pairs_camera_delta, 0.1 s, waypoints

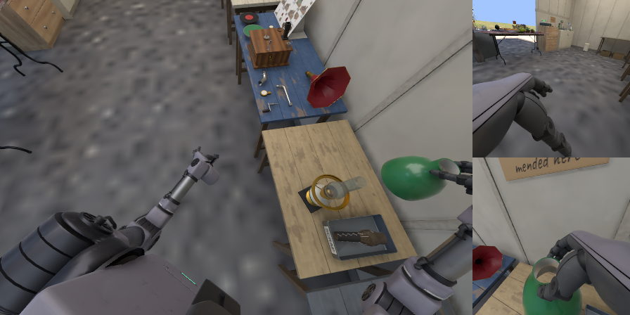R 604 33 448, -17 -29 94, 97 -23 10, 51, tips 14 9 124, 23 75 125, 5 75 125, -12 43 55, -28 40 51. L -163 -24 901, 25 -25 94, 91 40 -13, 96, tips 15 12 123, 26 -105 124, 5 -106 125, -16 -106 122, -40 -102 103. Base. Camera 1597, 0 -39 -92

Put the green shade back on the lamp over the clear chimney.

R: position x=-42 y=-7 z=-25 rotation rx=-0.1 ry=-0.5 rz=-1.0 grip=-14 thumb thumb_x=+2 thumb_y=+23 thumb_z=-3 index index_x=-1 index_y=-11 index_z=-2 middle middle_x=+0 middle_y=-12 middle_z=-3 ring ring_x=+0 ring_y=-1 ring_z=+1 little little_x=+0 little_y=-1 little_z=+1 | L: position x=+0 y=+0 z=+0 | base forward=+0 left=+0 turn_left=+0.0
